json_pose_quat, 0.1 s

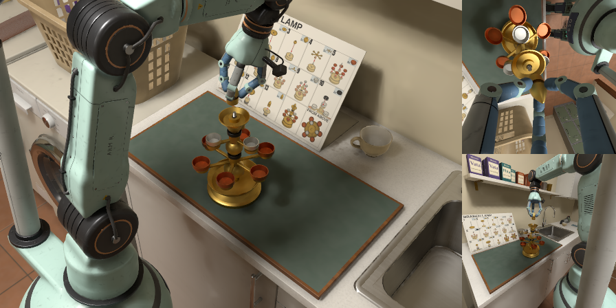R 359 -4 326, -24 18 -95, -78 54 30, 21, tips 0 -19 146, 16 8 145, -17 9 145. Base. Camera -315 -627 1014, 53 49 -69, 68 -73 0
{"arm": {"position": [0.359, -0.004, 0.326], "rotation": [0.067, 0.458, -0.876, -0.135], "gripper": 0.021, "thumb": [0.000, -0.019, 0.146], "index": [0.016, 0.008, 0.145], "middle": [-0.017, 0.009, 0.145]}, "base": [0.000, 0.000, 0.000]}

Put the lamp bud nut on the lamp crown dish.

{"arm": {"position": [0.359, -0.004, 0.324], "gripper": 0.006, "thumb": [0.000, -0.013, 0.143], "index": [0.010, 0.006, 0.142], "middle": [-0.009, 0.005, 0.141]}}
